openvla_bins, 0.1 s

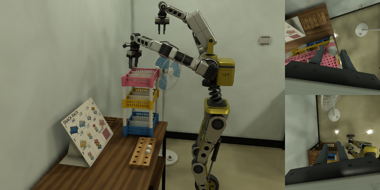R 154 -503 2222, 0 87 50, 100 -1 2, 27. L -69 -210 2003, -10 91 41, 66 -24 71, 48. Base. Camera 867, -1 -95 -32

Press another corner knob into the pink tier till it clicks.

128 128 128 128 128 128 63 128 128 128 128 128 128 111 128 128 128
